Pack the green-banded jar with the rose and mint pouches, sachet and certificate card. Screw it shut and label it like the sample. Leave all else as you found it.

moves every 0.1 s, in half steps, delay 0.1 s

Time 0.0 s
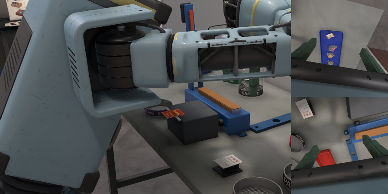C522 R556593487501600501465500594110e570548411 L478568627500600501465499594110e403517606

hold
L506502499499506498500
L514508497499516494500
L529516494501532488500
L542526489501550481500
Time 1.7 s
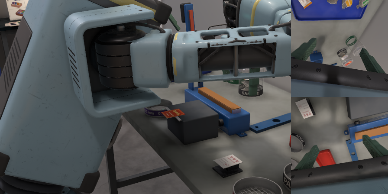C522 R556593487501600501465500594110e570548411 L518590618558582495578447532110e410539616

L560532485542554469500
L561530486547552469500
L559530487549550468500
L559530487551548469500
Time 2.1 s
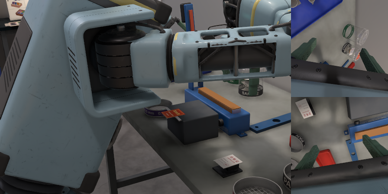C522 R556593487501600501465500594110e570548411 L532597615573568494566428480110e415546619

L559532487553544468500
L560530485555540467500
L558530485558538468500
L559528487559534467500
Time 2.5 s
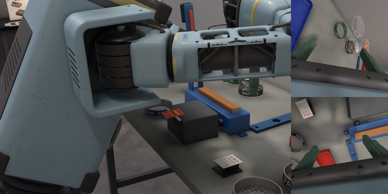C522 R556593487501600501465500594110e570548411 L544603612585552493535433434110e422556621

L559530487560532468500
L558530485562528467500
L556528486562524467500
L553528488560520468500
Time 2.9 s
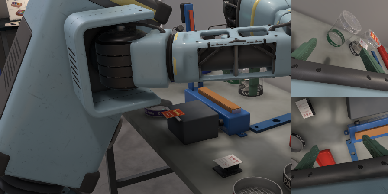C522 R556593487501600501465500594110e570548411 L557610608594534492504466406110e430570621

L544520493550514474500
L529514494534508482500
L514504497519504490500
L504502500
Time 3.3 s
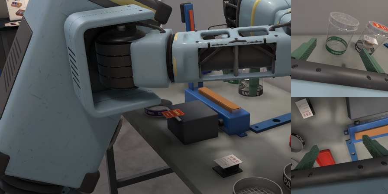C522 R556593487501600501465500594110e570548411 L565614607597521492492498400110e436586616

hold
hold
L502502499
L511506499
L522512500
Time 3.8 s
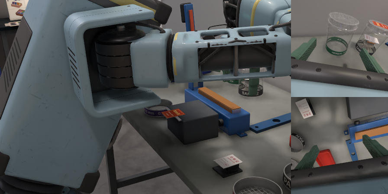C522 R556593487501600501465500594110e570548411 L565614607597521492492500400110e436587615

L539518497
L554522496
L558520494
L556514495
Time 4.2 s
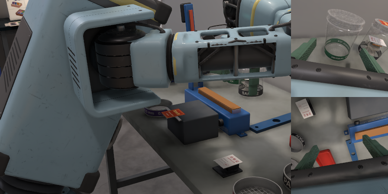C522 R556593487501600501465500594110e570548411 L575618606597521492491500400110e444590614

L552508495
L546504496
L532504497
L521502498500500500466
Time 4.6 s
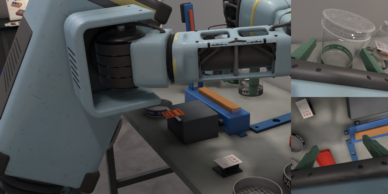C522 R556593487501600501465500594110e570548411 L585620605597521492492500400110e456591612

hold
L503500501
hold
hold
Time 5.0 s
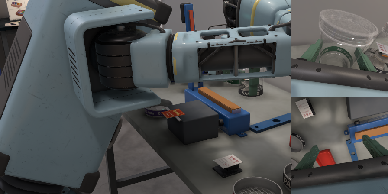C522 R556592487501600501465500594110e570548411 L587620605597521492491500400081e459592611

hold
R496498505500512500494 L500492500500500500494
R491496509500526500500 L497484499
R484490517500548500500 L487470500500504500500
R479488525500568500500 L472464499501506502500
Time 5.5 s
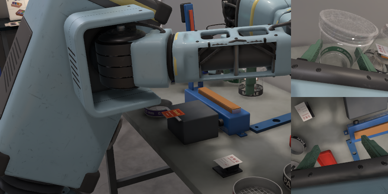C522 R555592488501600501474500596104e570548412 L587619605598521492491500400081e458591612

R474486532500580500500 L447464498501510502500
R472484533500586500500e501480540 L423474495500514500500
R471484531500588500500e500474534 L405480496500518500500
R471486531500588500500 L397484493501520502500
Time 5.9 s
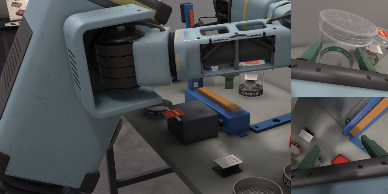C522 R550589494501600500529499596104e570545420 L576612605597521485485500401082e449581618

R472484533500588500500 L395484490499522503500
R472484533500588500500 L394488483498522501500
R474484532500588500500 L397488475500522500500e429438503
R473486530500588500500 L401490466500522500500
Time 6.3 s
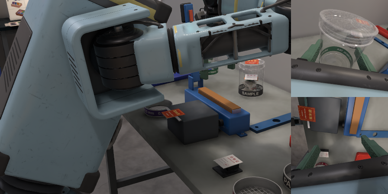C522 R544586501501600500581499558104e570540428 L554608602593523471470500404081e431569621

R473486530500588500500e491470534 L405490457500520500500
R472486533500588500500 L409494446500522500500
R473486535500588500500 L415494436500522500500
R473486535500586500500 L422496428499522498500
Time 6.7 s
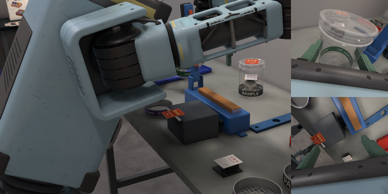C522 R538583508500600500600500497104e568534436 L534607593588523458456500410081e419556620

R474486532500586500500 L433496420499522498500
R474488532500588500500 L446494415500522500500
R475490534500588500500 L463494409498520501500
R474490536500588500500e478468536 L477492404497520499500
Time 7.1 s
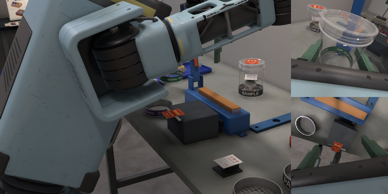C522 R532580515500600500578500438104e565529444 L520606577580523444443500418081e414548619

R474490536500588500500e476464533 L491492401499522498500
R474490536500588500500 L502490400500522500500
R476490535500588500500 L513490396500520500500
R476490535500586500500 L519490393499520498500
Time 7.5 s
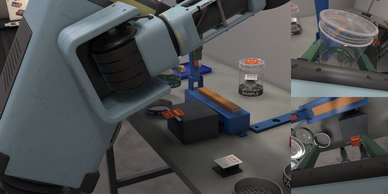C522 R526578522500600500524500403104e560522452 L517604556570522433431500428081e417554620

R475490534500584500500 L519490398499520498500
R476492531500576500500 L517490408500518500500
R483494523500558500500 L514492432500514500500
R491496514500538500500 L507496458500508500500
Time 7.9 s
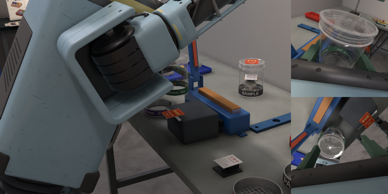C522 R521576530500600500464500407104e554517459 L521602534561521423421500438081e430568621

R497498506500518500500 L503500480500504500500
hold
hold
R500500500
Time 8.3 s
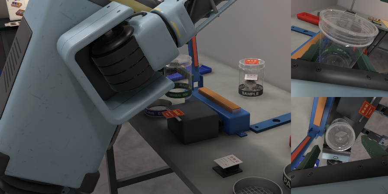C522 R520576531500600500448500414104e552515461 L522602528557521421419500441081e436569621

hold
B500501500
B500503501
B499506501
B498509502
B498512503
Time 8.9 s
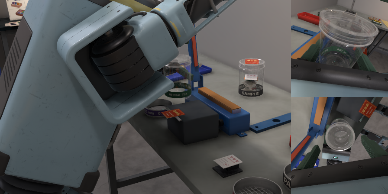C522 R519576533500600500449500414104e551515462 L522602529557521421419500441081e435569622

B498514503
B498516503
B498518504
B497520505
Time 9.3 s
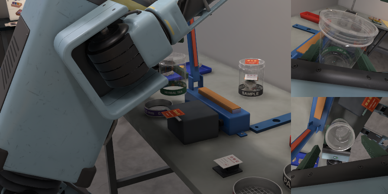C522 R516576538500600500449500414104e549515468 L518602535558521421420500441081e431569627

B497522505
B497524505
B496527506
B496529507
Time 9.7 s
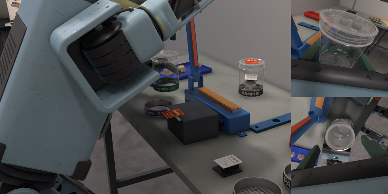C522 R510575547500600500451500413104e544515478 L513602544559521422420500439081e424569635

B496530507
B496532507
B495533507
B495535507
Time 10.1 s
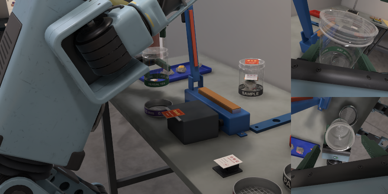C522 R502576560500600500452500412104e538515491 L505602557561521424422500438081e415569646

B495536508
B495537508
B494538509
B494539509
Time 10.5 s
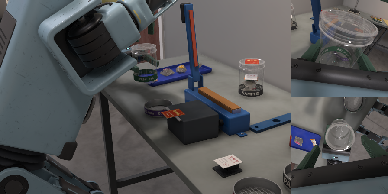C522 R493576575500600500455500411104e530515507 L496602572563521425423500436081e403569659

B494540509
B494540509
B494540509
B495540509
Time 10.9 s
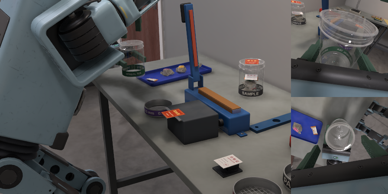C522 R481576591500600500457500410104e520515524 L484602588565521427425500434081e390569673

B495541509
B494541509
B494541509
B494540509
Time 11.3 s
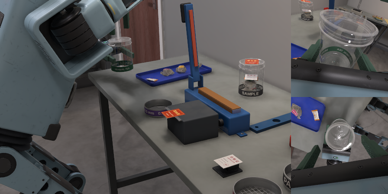C522 R470576608500600500459500409104e510515542 L473602605567521428427500432081e376569687

B494539508
B494538508
B495537508
B495537509
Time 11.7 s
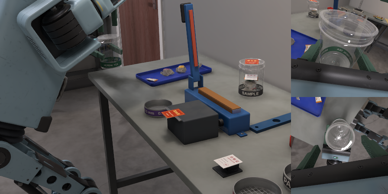C522 R458576623500600500462500408104e500515558 L461602620568521430429500430081e362569700

B495536508
B495534507
B496532507
B496531507
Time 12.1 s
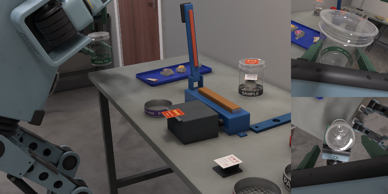C522 R447576637500600500464500407104e491515573 L450602634570521432430500428081e349569711

B496529507
B496528506
B496526506
B496524505
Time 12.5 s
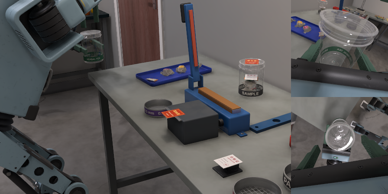C522 R437576648500600500466500406104e483515585 L441602645571521433432500427081e338569720

B497521505
B498519504
B498517504
B498515503
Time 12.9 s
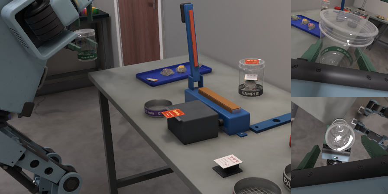C522 R430575656500600500467500406104e476515594 L433602653572521434433500426081e330569727

B498512503
B498510502
B499507502
B500505501
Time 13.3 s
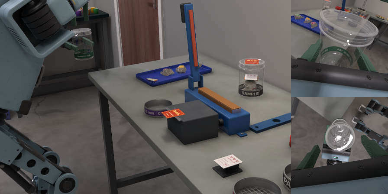C522 R426576661500600500468500405104e472515599 L429602658573521435433500425081e325569731

hold
hold
hold
hold
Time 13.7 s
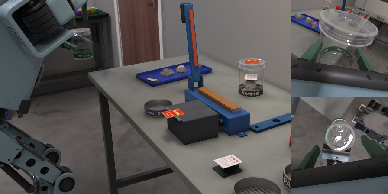C522 R425576662500600500468500405104e472515600 L428602659573521435434500425081e324569732

hold
R498508501500506500500
R498516501500514500500
R497528499500520500500
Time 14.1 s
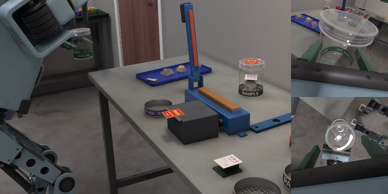C522 R425576662500600500467500406104e472515600 L428602659573521435434500425081e324569732

R496536500500522500500
R496538500500518500500
R498532501500510500500
R500522500
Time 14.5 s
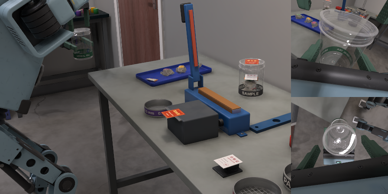C522 R424583662500600500453500412104e472517602 L428602659573521435434500425081e324569732

R500514500500500500479
hold
hold
hold
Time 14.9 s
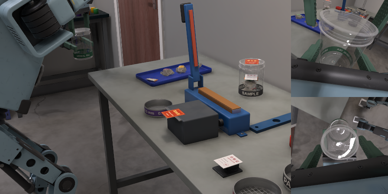C522 R424586662500600500452500412088e472518602 L428602659573521435434500425081e324569732

hold
hold
R500500500500454500500
R500500500500410500500
R500500500501388502500
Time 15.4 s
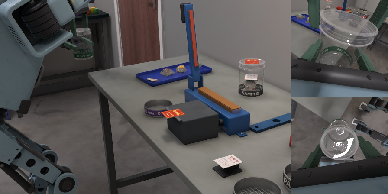C522 R424586662500600500471500404087e472519602 L429602659574521436435500424081e324569732

R500500500501386502500
R501498502503388501500
R501498502503390501500
R501498502501390502500
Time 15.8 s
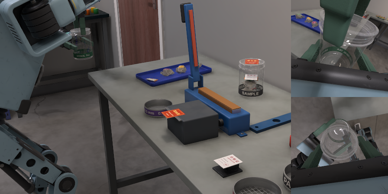C522 R424586662500600500551500414087e474526603 L428602660573521435434500425081e324569732

R499500503501390502500
R499500503501390502500
R498500501501390502500
R498500501501390502500
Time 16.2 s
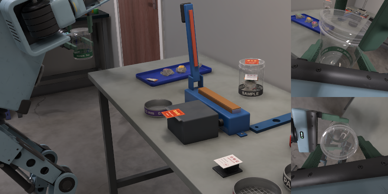C522 R424586662501600499598499478087e476531604 L428602660573521435434499425081e324569732

R498500501502388504500e504514500
R496500502502390504500
R496500502501390502500
R496500502501390502500
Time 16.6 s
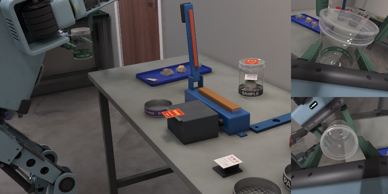C522 R425586662501600500583499556087e476534604 L428602659573521435434499425081e323569732

R496500502499390503500
R496500502499388503500
R496500502499388503500
R496500502499390503500
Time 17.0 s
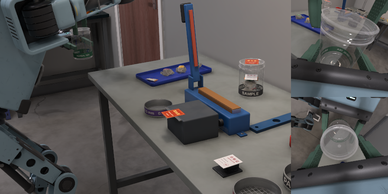C522 R425586662501600500516500599087e477538605 L428601659573520435434500425081e323570731

R496500500499390503500
R496500500501388502500
R496500500501388502500
R496500500498390501500
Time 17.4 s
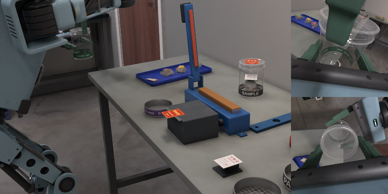C522 R425586662500600501439500579087e477541606 L428601659573520435434500425081e323570732

R497500499498390501500
R497500499498390501500
R498500501500388500500
R497500499500388500500
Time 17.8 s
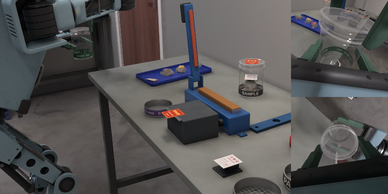C522 R424585662500600500401500510087e477544606 L428601659573520435434500425081e324570732

R497500499500396500500
R498500501500436500500
R500500500500476500510
hold
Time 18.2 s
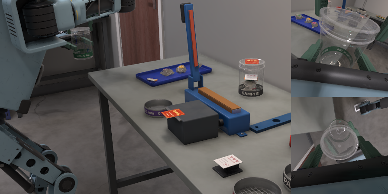C522 R424585662500600500412500453087e477545607 L428602659573521435434500425081e324570732

R500500500500508500500
R500500500500546500500
R500500500500586500500e501484497
R500500500500606500500
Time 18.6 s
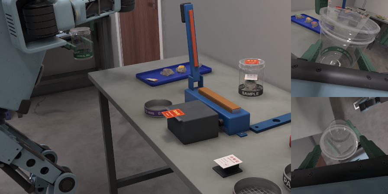C522 R424585662500600500404500473097e477545607 L428602659573521435434500425081e324569732

R500500500500612500500
R500500500500612500500
R500500500500610500500
R500500500498610501500
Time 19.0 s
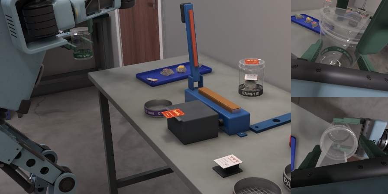C522 R424585662500600501415500552097e477542606 L428602659573521435434500425081e324569732

R500500500498612501500
R500500500500612500500
R500500500500610500500
R500498500500610500500
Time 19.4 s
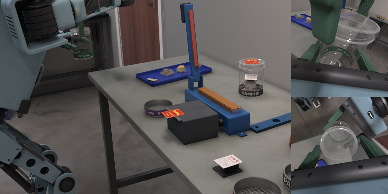C522 R424585662500600500480500598097e477540606 L428602659573521435434500425081e324569732

R500500500499612498500e500476496
R500500500499612498500
R500500500500610500500
R500500500500610500500
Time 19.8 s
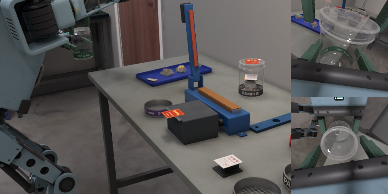C522 R424585662500600500558500581097e476536605 L428602659573521435434500425081e324569732

R502500499500612500500
R500500500500612500500
R500500500500612500500
R500500500500610500500
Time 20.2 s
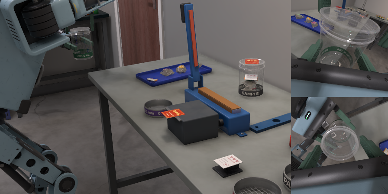C522 R424585662500600500599500513097e476533604 L428602659573521435434500425081e324569732

R500498500500610500500
R500498500500610500500e494474497
R500500500498612501500
R500500500498612501500
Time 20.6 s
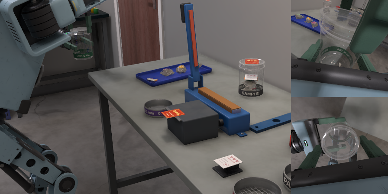C522 R424585662500600501577500436097e475529604 L428602659573521435434500425081e324569732

R500500500499610498500
R500500500499610498500
R500500500500604500486
R500500500500566500500
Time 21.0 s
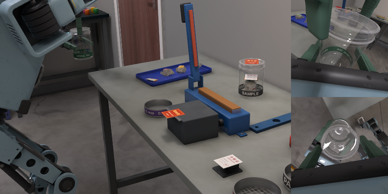C522 R424585662500600500506500400096e474523603 L428602659573521435434500425081e324569732

R500500500500524500500
R501500502500504500500
hold
hold
R500498500500454500500
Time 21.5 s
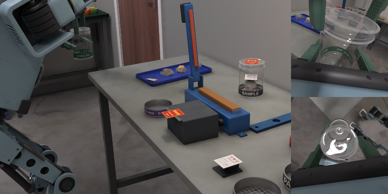C522 R424585662500600500486500401086e473522603 L428602659573521435434500425081e324569732

R500498500500408500500e505514502
R500500500501390502500
R501500502501388502500
R499500503503388501500
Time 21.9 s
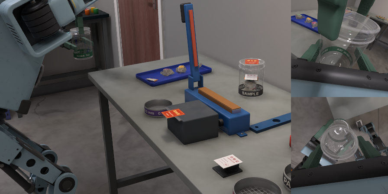C522 R424585662500600500538500408086e474524603 L428602659573521435434500425081e324569732

R499500503503388501500
R498498501501388502500
R498498501501390502500
R499500503501390502500
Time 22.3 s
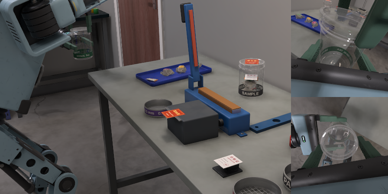C522 R424585662500600499594499466086e476530604 L428602660573521435434500425081e324569732

R499500503501388502500
R498500501501388502500
R496500502502388504500
R496500502502388504500
